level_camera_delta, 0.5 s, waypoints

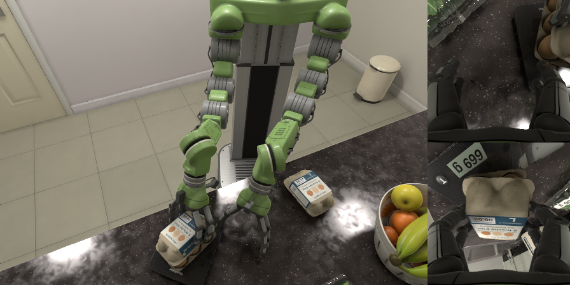R -79 766 352, -13 89 -44, 69 -23 -68, 96, tips 18 -56 148, 18 56 148, -18 50 148, -18 -54 148. L 73 807 347, -30 80 -52, -86 0 50, 126, tips 19 73 147, 18 -74 147, -18 -74 147, -18 74 147. Camera 860, -1 75 66, 100 1 0

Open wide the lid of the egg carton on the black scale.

R496496504490500489486t500523500i500463497m500470497r500535498 L500500500501500500500t500501500
